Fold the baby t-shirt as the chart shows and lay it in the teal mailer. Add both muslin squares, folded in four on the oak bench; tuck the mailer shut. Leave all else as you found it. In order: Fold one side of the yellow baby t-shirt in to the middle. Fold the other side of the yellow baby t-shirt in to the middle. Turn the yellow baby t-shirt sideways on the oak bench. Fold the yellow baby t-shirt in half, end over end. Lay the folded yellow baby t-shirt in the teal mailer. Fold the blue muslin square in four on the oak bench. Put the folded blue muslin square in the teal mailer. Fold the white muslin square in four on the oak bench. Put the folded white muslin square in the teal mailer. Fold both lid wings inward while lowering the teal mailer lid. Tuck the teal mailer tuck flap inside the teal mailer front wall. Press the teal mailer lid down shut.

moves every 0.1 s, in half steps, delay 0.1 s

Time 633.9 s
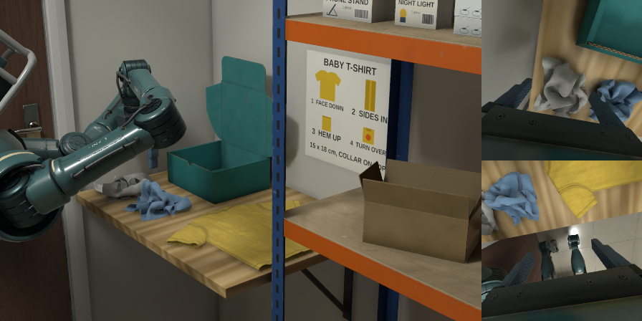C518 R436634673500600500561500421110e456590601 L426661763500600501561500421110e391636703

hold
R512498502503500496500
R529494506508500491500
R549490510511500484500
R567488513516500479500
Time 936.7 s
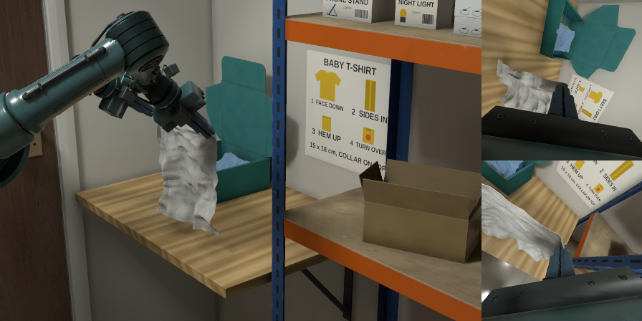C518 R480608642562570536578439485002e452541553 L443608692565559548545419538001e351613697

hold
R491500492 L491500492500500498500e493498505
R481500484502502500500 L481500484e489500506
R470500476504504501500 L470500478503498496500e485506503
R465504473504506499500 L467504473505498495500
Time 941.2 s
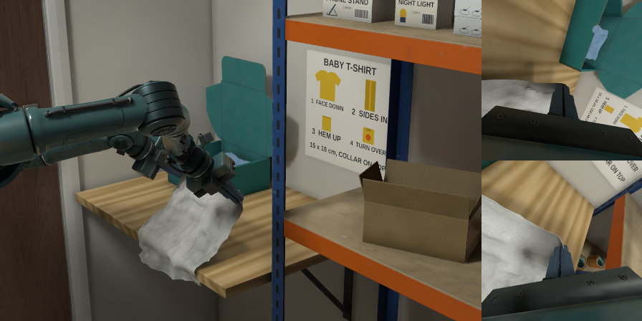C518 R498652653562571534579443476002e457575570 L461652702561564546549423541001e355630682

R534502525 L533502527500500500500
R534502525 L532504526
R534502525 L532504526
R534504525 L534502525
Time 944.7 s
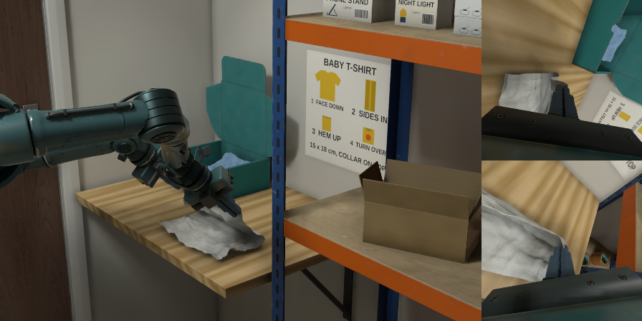C518 R493660647560572533580444476002e458577567 L457660695555573541556432547001e353632681

R483522482498502502500 L483522484
R483524484497500504500 L483524484500500502500
R482524486 L483524484498500502500
R482524486499500504500 L484524487497500504500
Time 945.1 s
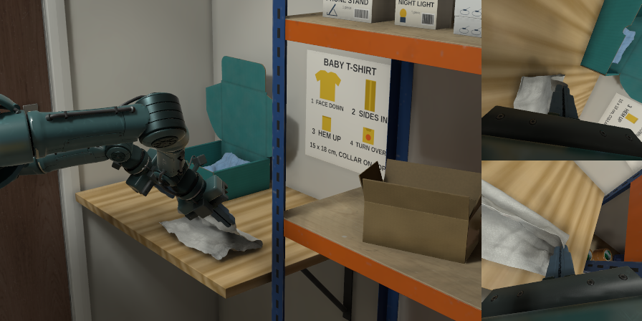C518 R490665644559574532580445477002e459579566 L454665693554574540557433547001e350635680

R484524489 L486524489
R486526489497500504500 L486526489497500504500
R488528489497500504500e501518496 L486528489
R489524494499500504500e502522488 L489522492497500504500
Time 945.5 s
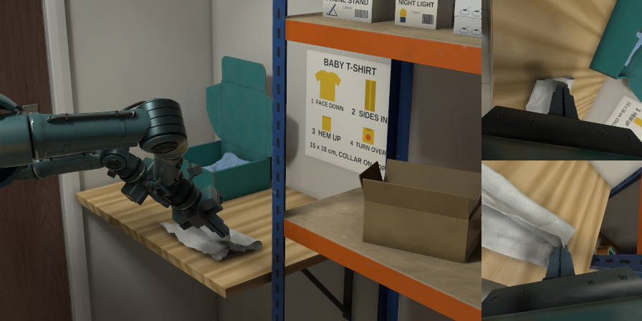C518 R487671642558576531582447478002e459582565 L451670690552576539559435548001e348637678

R493518495e502522490 L493516495
Re502512492 L496510497
hold
hold
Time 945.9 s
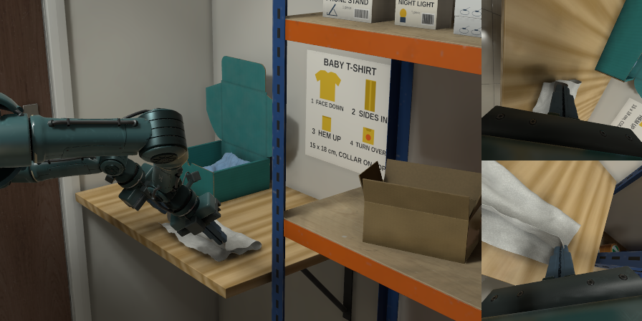C518 R486673641557576531582448477002e459586564 L449673689551577538559436549001e347638678

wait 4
R498504498 L498504498
R497506495 L497508495
R493510493498500502500 L495510493
R491512492 L494512491
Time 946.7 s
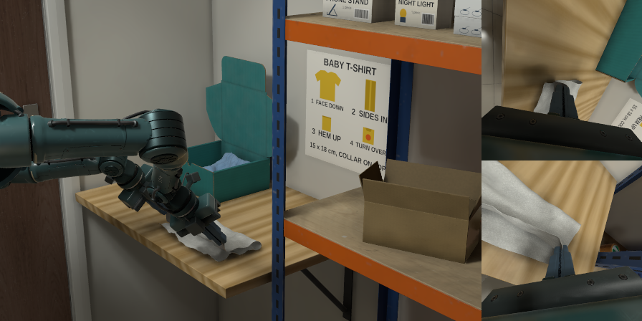C518 R485674640557577531582448478002e460586564 L449674689552577538559436549001e346638678

R491512492 L492514490500498500500e494506501
R492510490 L490514490
R492510488 L490512490
R492510490 L490512490
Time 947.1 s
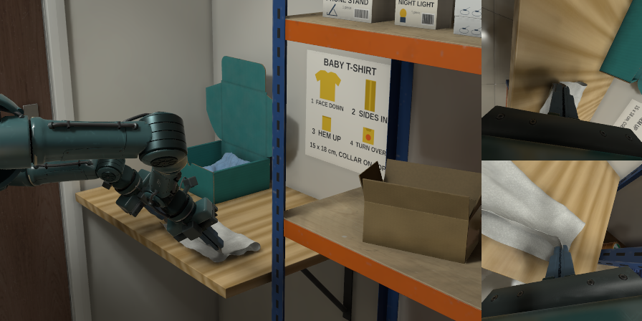C518 R483676639556577530583448478002e460587563 L447677687551577539559436549001e344640677

R493508493 L491508492
R495506493 L493506495
L496504497
hold
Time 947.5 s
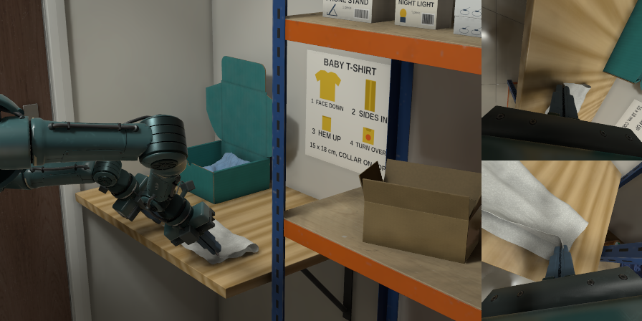C518 R482678637556577530583448478002e460588562 L445678685551577539559436549001e343640677

hold
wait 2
R500498502
hold
hold
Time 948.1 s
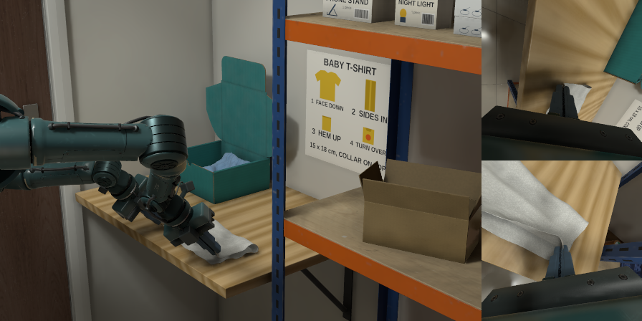C518 R482677637556577530583448478002e460588562 L446678685551577539559436549001e343640677

hold
R500500500500500500516 L500500500500500500517
hold
hold
hold
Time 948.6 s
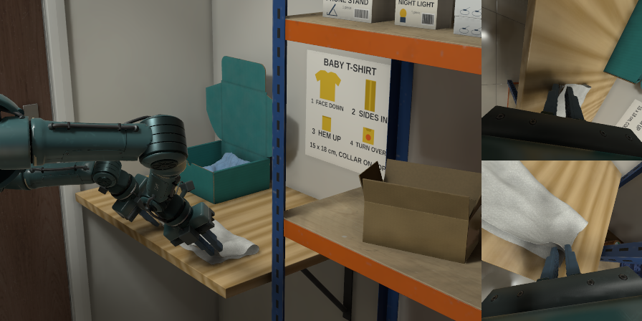C518 R482677637556577530583448478018e460588562 L446678685551577539559436549018e343640677

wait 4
R498498498 L498498498
R495492495 L493492495
R489486492 L487486493
R486482489 L483480491
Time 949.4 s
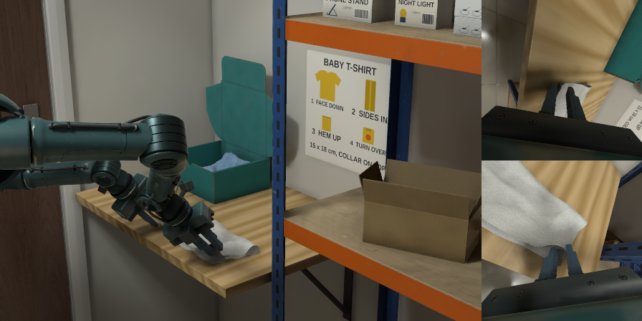C518 R481676636556577530583448478018e460587561 L444677684551577539559436549018e342641677

R482478486 L482478488
R482478486 L482478488
R482478486500498500500 L482480490
R482478488 L482480490500502500500
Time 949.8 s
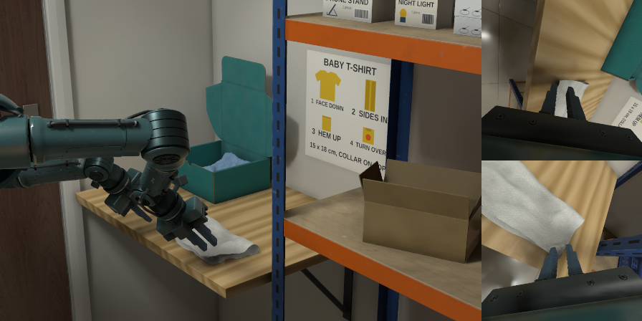C518 R477672634556577531583448478018e461583558 L441672682551577539559436549018e339641678

R486480489 L484480489e490496510
R487486491 L487484491
R491490492502500500500 L491490494
L496496497
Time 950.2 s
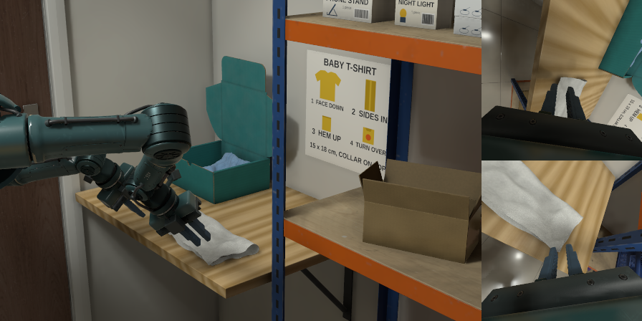C518 R474668631556577531583448479018e462581556 L437669680552577538559436548018e337640679

hold
hold
hold
R500500500502506502532 L500498500503506505532
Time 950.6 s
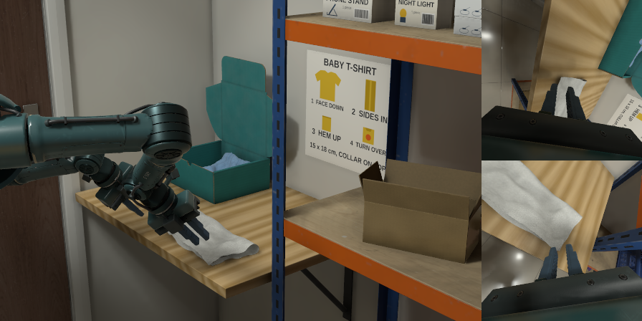C518 R474667631556577532583448478018e462581555 L437668680552577538559436548018e337640679

R498496500507512505500 L500494502507514507500
R496494499511516508500 L499494504510520510500
R496494497512520511500 L498492502511524514500
R496494497514522511500 L498492502511528516500
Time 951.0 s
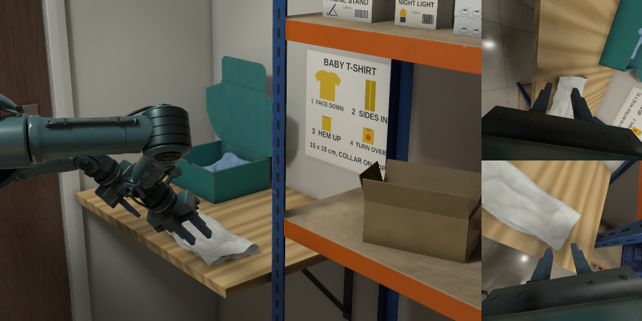C518 R473666631555578530582455465045e462582554 L437667680551578536570438535046e338638682

R497494495514522511500 L498492502511528516500
R494494497514520511500 L500490502513528515500
R494494497514520511500 L498492502513528515500e506476524
R494492497514522511500 L497492504511528514500
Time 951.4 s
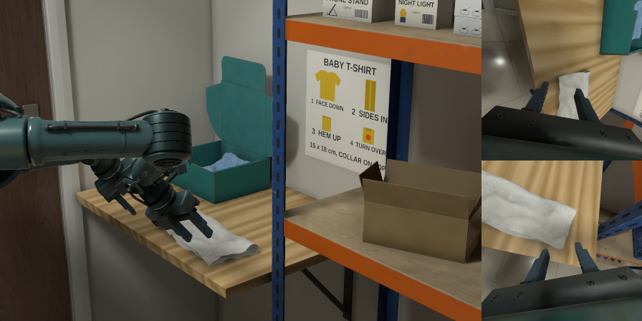C518 R472665630554579530579467448050e463584551 L436665681549581534582445513050e339633687

R496494497514522511500 L499492504511528514500
R496494499514522511500 L500492502513526515500
R494494497514522511500 L498494502513526517500
R494494497514520511500 L498494502511528516500
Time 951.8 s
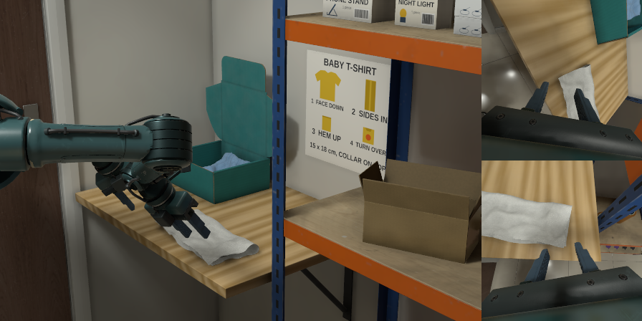C518 R471663629552580530569481431050e463585549 L436663681546583531589456487050e341629690

R494496497514520511500 L498494502511528514500
R494496497514522511500 L497494504513526515500
R494496497514522511500 L497494504513526515500
R494496497514522511500 L500494502511528514500
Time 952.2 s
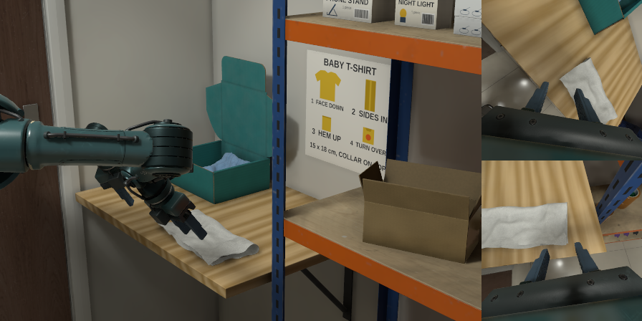C518 R470663629550581530560493420050e463587546 L435662682543585531588467467050e342625693

R494496497514522511500 L500496502511528516500e510476512
R494496497512522511500 L500496502511528514500
R494496499512520511500 L500496500511528514500
R492496498514522511500 L498496500509530514500
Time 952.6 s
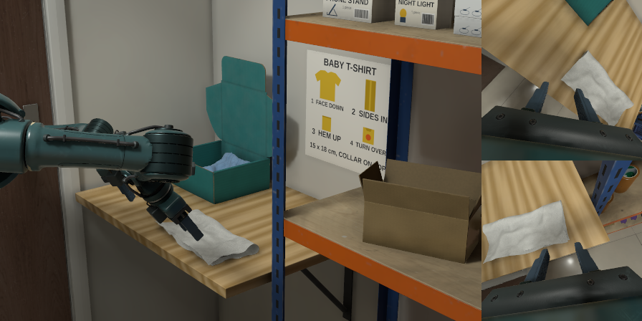C518 R469662628548582530546506411050e463589544 L435662682540587529582481446050e344621695

R493496497514522511500 L500494502508530512500
R494496497512522511500 L500496502508530512500
R494496499512522511500 L500496502508530512500
R492498498512522511500 L500496502508530512500
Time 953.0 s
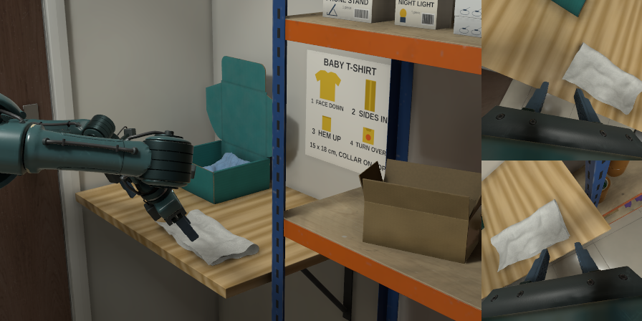C518 R467661628547583530529518406050e463591543 L435661683538589526569492428050e344618697

R493498497512524511500 L500496500510530512500
R492496498512524511500 L500496500510530512500
R492496498513522509500 L500496500508530512500
R492498498513522509500 L500496502508530512500
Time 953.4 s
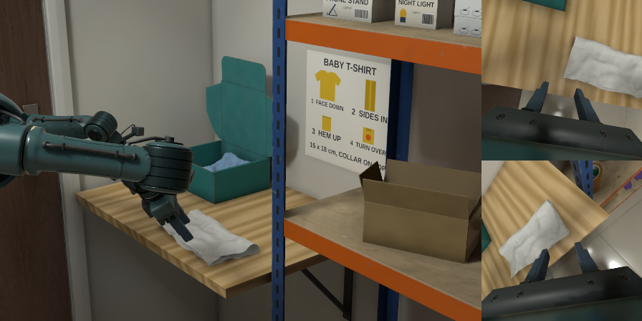C518 R466660627546584530510529405050e463594542 L435660683536590523550502414050e345615698

R492498498512522511500 L498498502508530514500
R492496500514522511500 L500498502508530512500e509480508
R490498498512522511500 L500498502508530512500
R490498498512522511500 L500498502510530512500
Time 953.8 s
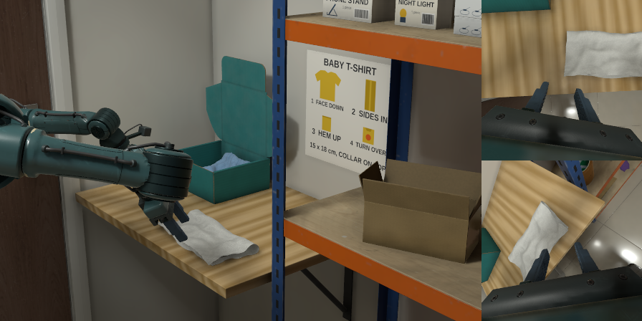C518 R464659627544584530491538408050e462596540 L435659683532592521529512405050e347611700

R490498500512524511500 L498498500510530512500
R490500500512524511500 L498498500508530512500
R488500500512522511500 L500500500508530514500
R488500500512522511500 L500500500508532512500
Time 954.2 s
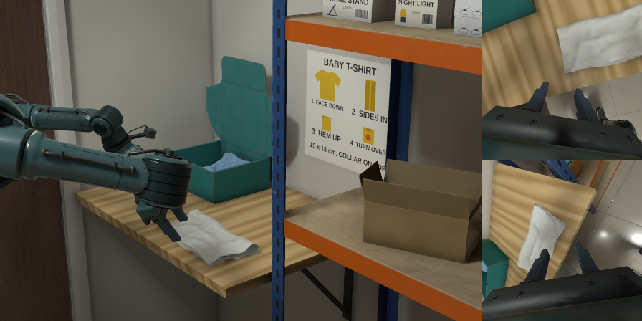C518 R461659627543585531472545415050e462599540 L434659683528594521505520402050e349608700

R488500500512522511500 L500500498506532509500
R485500501512524511500 L500500498504532509500
R485502501510524510500 L500500498504532509500
R483502503510522510500 L501502496504532509500
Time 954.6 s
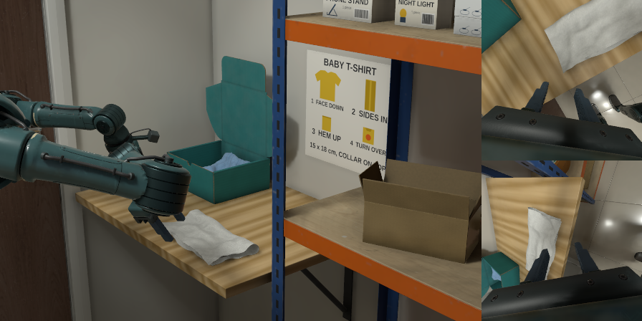C518 R458659627541586531454549426050e461602540 L434659683526595518479524405050e350606701

R483502503510522512500 L499502496504532509500
R481502502510522512500 L501500496504532509500
R481502504512524511500e497508507 L501502496504532509500
R478504506512524511500 L501502494504532509500
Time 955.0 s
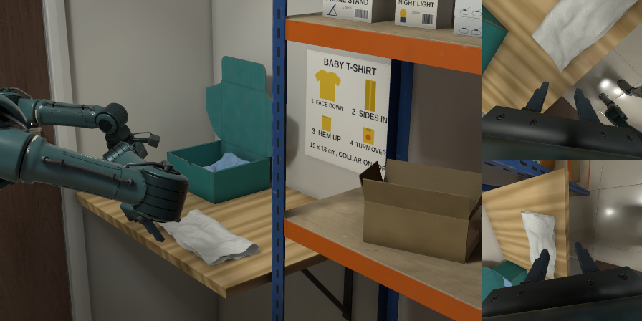C518 R454660628539587531438550439050e460604541 L434659682524596515455524414050e351605701

R476504506510522512500 L501502494504532509500
R476502506510522512500 L501502496504532509500
R478502506510524512500 L501502496504532509500
R478504508510524510500 L501502494502532509500
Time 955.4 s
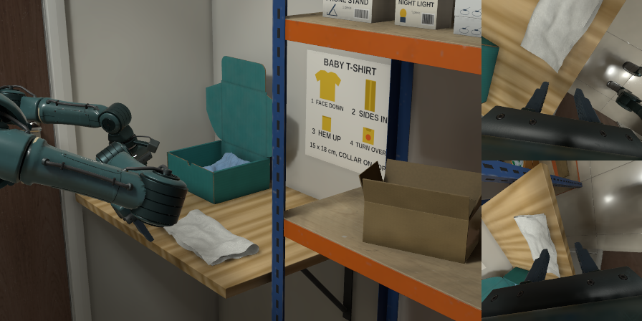C518 R449660629536588531424547456050e459608543 L435660681520597512434523429050e353603700

R478504510510522510500 L501502494502532509500
R476504510512522512500 L501502494504532509500e513486498
R478504508512524512500 L501502494504532509500
R478504508510524510500 L501502494504532509500
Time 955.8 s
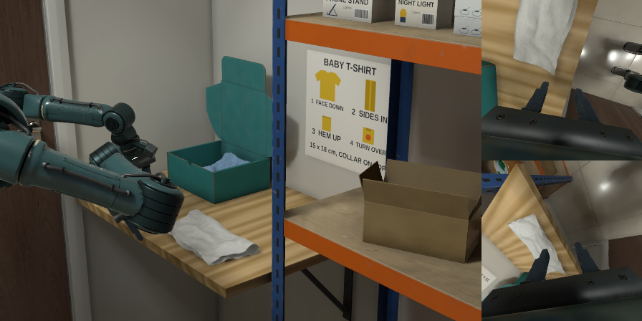C518 R444661631534588532414543474050e457612545 L435660680516598510417519448050e355601700

R478502510510522510500 L501504494504532509500
R478504510510522512500 L503502494500532508500
R480504510508524512500 L503502493499532506500
R480504510508526512500 L503504493497534506500
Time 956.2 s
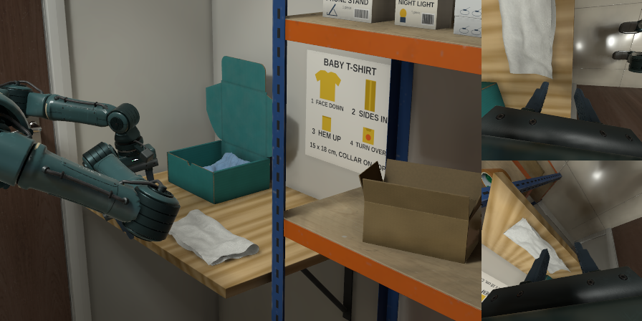C518 R440662633532589532407536493050e454616547 L435661678513599508406515470050e357600699

R479504512508524510500 L502506490497534506500
R479506512508524510500 L504504491497532506500
R477504514508524512500 L504504491497532506500
R477504514508524512500 L504506491497534506500
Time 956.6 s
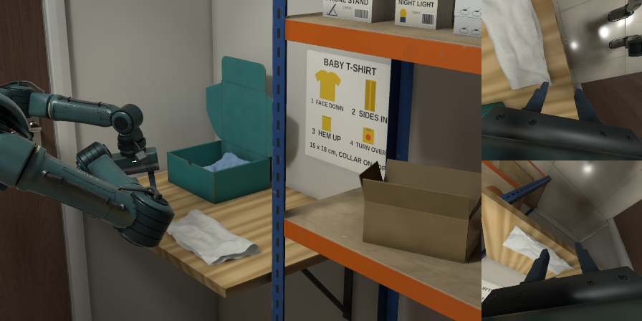C518 R435663636531590532405528513050e451621551 L436662676510599503401510495050e359600698

R477504514508524512500 L504506491497534506500
R477506514506524511500 L504506489495532505500
R477506516506524511500 L504506489497532506500
R477506516508524510500 L504508489497534506500
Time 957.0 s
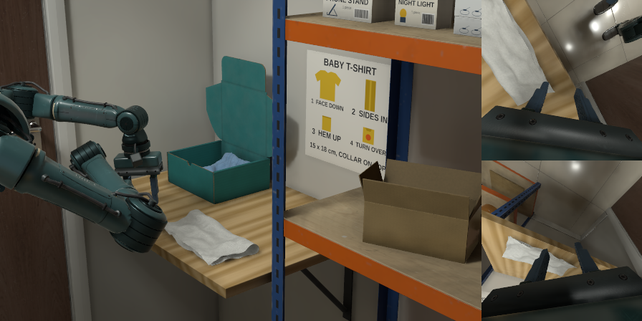C518 R430664639529591531407519531050e447625555 L437663674505600498402506520050e362601696

R477508516508524510500e488510518 L504508491497534506500
R477506516508524512500e496498522 L504508489497532507500
R476506518508524512500e492502521 L506508489497532506500
R478506520508524512500e492500523 L507506487497534506500
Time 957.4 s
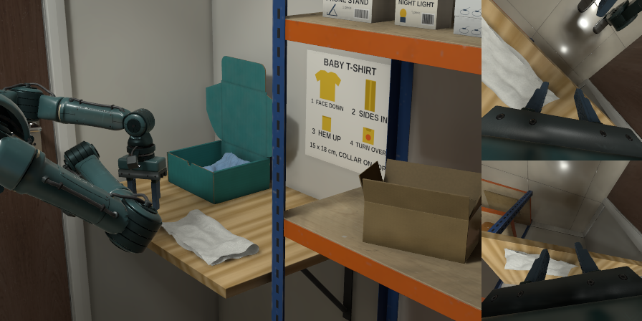C518 R424665643527591531413509549050e445626560 L438665672500600494410502544050e366601694

R478506518508524512500e493496523 L504506489497532506500
R481504515506520509500e492500519 L506506491497526504500
R486504511505514507500 L503506494499520504500
R491502506504508503500 L501502496500512502500
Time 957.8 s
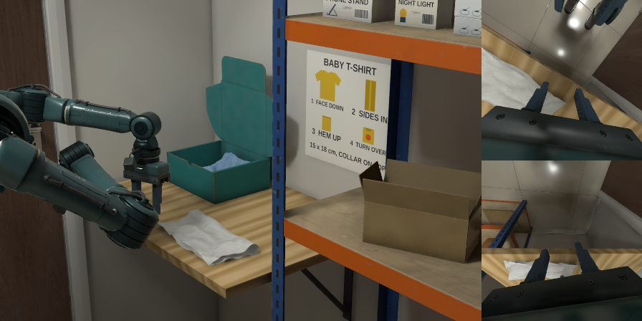C518 R420667646525592531421500562050e443627564 L439667670495600493421500561050e369601691

hold
hold
hold
B503502497
B509507489
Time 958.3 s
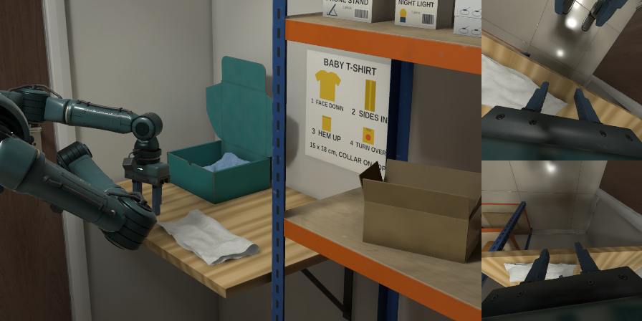C518 R420667646526591532422500563050e443627564 L439666669495600493422500563050e370601691

B518513477
B527520465
B535525456
B540529450
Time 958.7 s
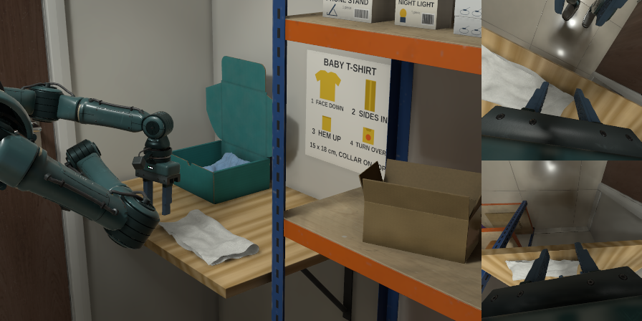C518 R429666650528591530428500569050e445627567 L450666672494600494427500569050e385601701

L502502500 B543530446
B543530445
B541529448
B537527453
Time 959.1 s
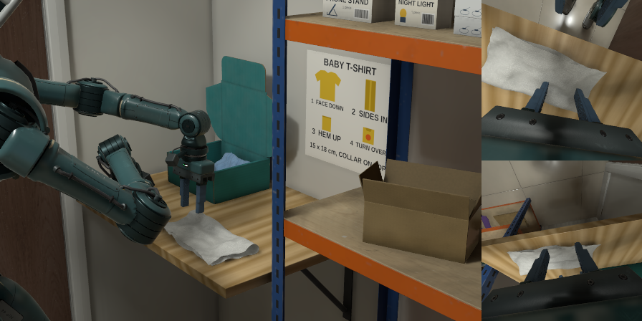C518 R448667657532591524440500580050e451627572 L472667674493600495439500580050e413601713

R500500500 B531522461
B523516471
B513510483
R498498500500500500500
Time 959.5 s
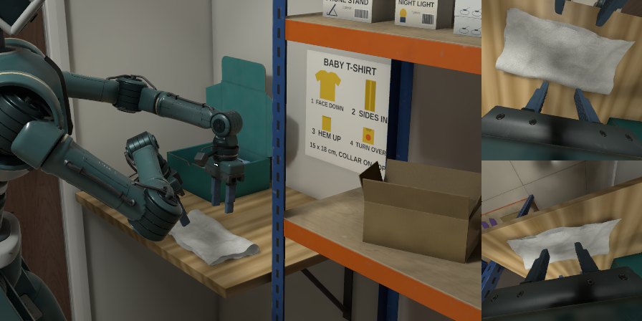C518 R462667659535591521449500586050e454627574 L488667674492600495448500586050e430601718

hold
hold
hold
hold
